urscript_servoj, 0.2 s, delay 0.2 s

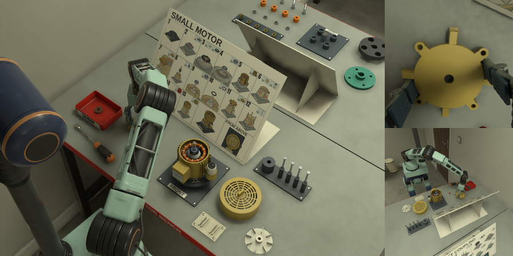R joints -25 65 31 68 -35 56 22, 493 418 22, 0 0 -100, 63 -78 0, 99. Torso joints 428. Base. Camera -235 -498 1458, 45 42 -78, 69 -72 1
servoj([-0.4415, 1.1393, 0.5473, 1.1903, -0.6089, 0.9720, 0.3852])
rq_move(72)
set_torso([0.428])
set_base([0.000, 0.000, 0.0000])

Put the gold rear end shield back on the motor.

servoj([-0.4366, 1.1006, 0.5552, 1.2020, -0.5960, 0.9976, 0.3820])
rq_move(89)
